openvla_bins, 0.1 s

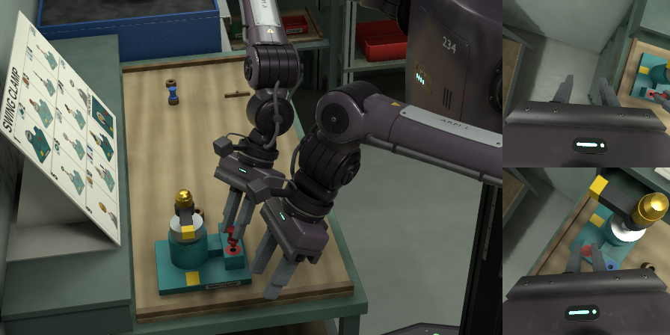R -31 104 1406, -30 93 21, -75 -36 55, 16. L 20 159 1187, -41 82 39, -35 -54 77, 45. Base. Camera 1010, -3 -81 -58

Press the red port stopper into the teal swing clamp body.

128 128 129 128 128 128 0 128 128 128 128 128 128 105 128 128 128
